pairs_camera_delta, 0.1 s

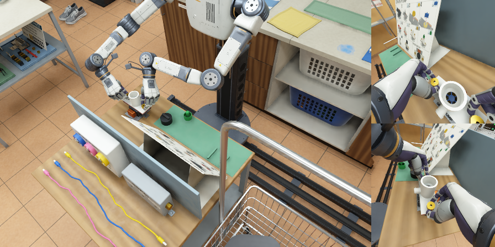R -299 -143 1483, 47 42 78, 34 73 -59, 13, tips 15 26 124, 15 65 126, 6 43 74, -10 40 66, -21 39 60. L -204 -89 1430, -31 71 64, -40 -70 58, 11, tips 15 -29 124, 15 -66 125, 7 -43 74, -9 -40 66, -21 -39 59. Base. Camera 1146, -8 -60 -79

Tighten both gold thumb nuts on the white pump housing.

R: position x=+0 y=+0 z=+0 grip=-13 thumb thumb_x=+1 thumb_y=+14 thumb_z=-3 index index_x=+2 index_y=-13 index_z=-4 middle middle_x=+0 middle_y=+0 middle_z=-3 ring ring_x=+0 ring_y=+0 ring_z=-3 little little_x=+1 little_y=+0 little_z=-3 | L: position x=+0 y=+0 z=+0 grip=-11 thumb thumb_x=+1 thumb_y=-11 thumb_z=-3 index index_x=+2 index_y=+11 index_z=-3 middle middle_x=+0 middle_y=+0 middle_z=-3 ring ring_x=+0 ring_y=+0 ring_z=-3 little little_x=+1 little_y=+0 little_z=-3
